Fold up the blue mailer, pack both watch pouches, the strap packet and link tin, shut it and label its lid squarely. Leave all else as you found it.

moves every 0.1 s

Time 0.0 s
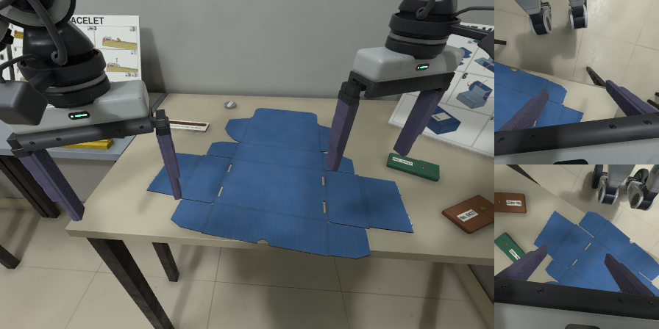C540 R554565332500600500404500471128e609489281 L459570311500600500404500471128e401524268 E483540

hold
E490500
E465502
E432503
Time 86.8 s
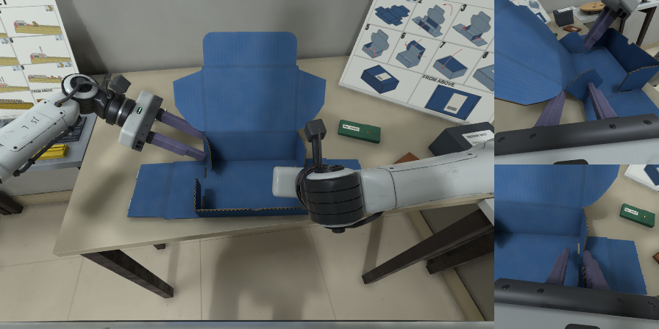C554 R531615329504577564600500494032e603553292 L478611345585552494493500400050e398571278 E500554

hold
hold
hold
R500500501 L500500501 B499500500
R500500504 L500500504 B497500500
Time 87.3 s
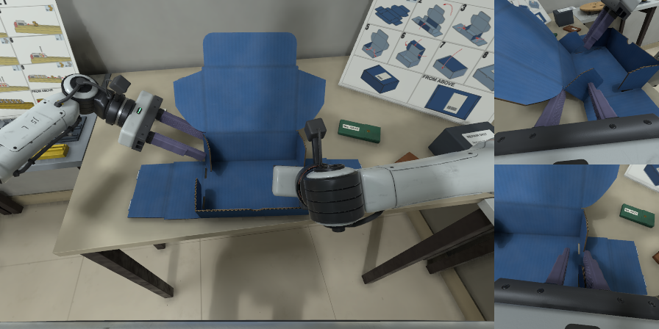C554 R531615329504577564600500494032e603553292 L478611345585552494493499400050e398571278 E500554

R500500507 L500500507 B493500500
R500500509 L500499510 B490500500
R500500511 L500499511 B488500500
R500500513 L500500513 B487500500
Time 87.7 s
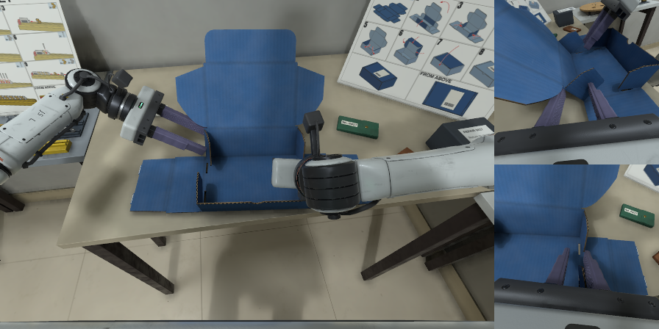C554 R531615334504577564600500494032e603552293 L478611350585552494493499400050e401570282 E500554

R500500512 L501501513 B487500500
R500500511 L500499511501499500500 B489500500
R499500509 L500500509 B491500500
R499500507 L500500507 B494500500
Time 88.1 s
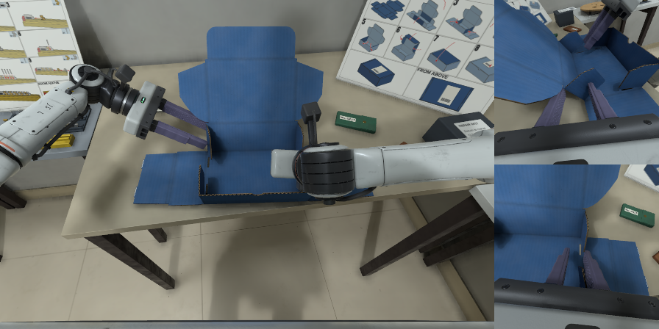C554 R531615339504577564600500494032e603552293 L478611354585552495494500400050e405569285 E500554

L500500504500500500500 B497500500
hold
hold
hold
hold
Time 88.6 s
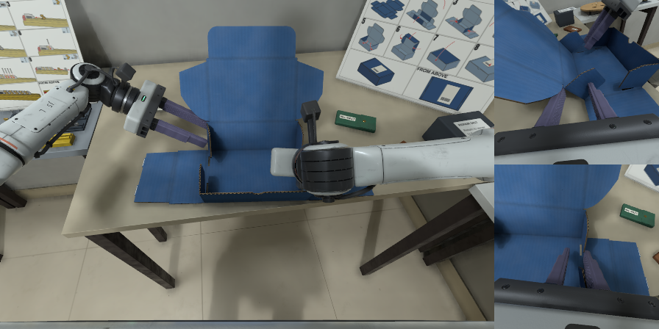C554 R531615339504577564600500494032e602552292 L478611355585552495494500400050e406569285 E500554

R507500500494499500503
R513500499488499500500
R512500501485499500500
R507501502483498500500
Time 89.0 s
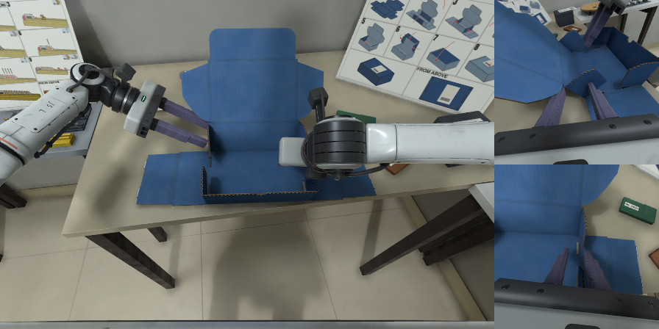C554 R535615339504585552600499495035e606548291 L478611355585552495494500400050e405569285 E500554

R503501504483498500500
R501501504483499501500
R500500505482499501500
R499500505482498500500
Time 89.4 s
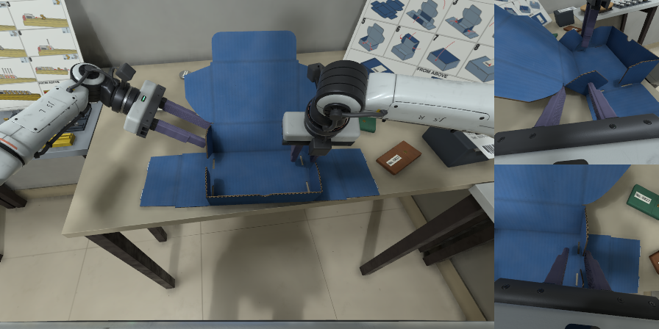C554 R536615341502596528600499498035e604545293 L478611355585552495494500400050e405569285 E500554

R499501505483498500500
R500501505483498501500
R500500505483498501500
R500500505483498500500
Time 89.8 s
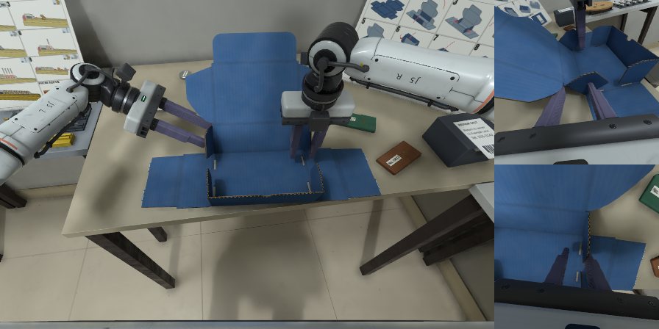C554 R536615343501600501600499502035e595544298 L478611355585552495494500400050e405569285 E500554

R500501505483498500500
R500501504484499500500
R500501502490500500500
hold
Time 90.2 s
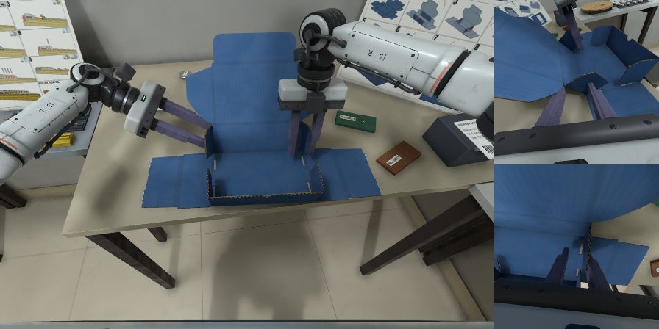C554 R535616345501598478600500504035e583545302 L478611355585552495494500400050e406569285 E500554

hold
hold
hold
hold
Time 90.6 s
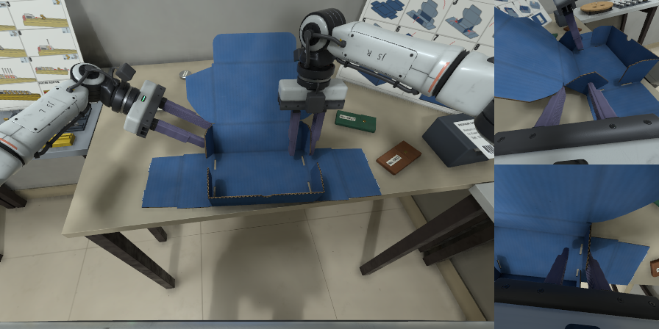C554 R536616345501598478600500503035e583545302 L478611355585552495494500400050e406569285 E500554

R500497501493498499500
R500494502487497499465
R498495501491498500500
hold
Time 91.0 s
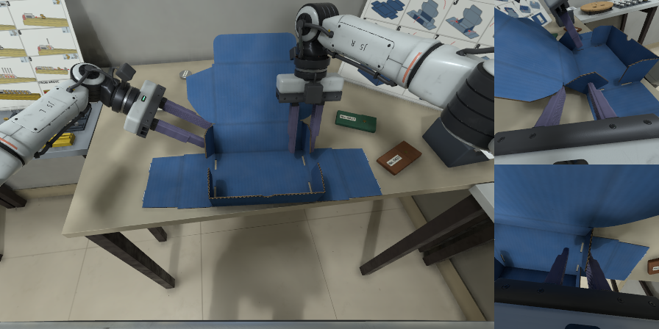C554 R535614345502594466600500506035e574544304 L478611355585552495494500400050e406569285 E500554

hold
R500500500500500500500
hold
R496501499
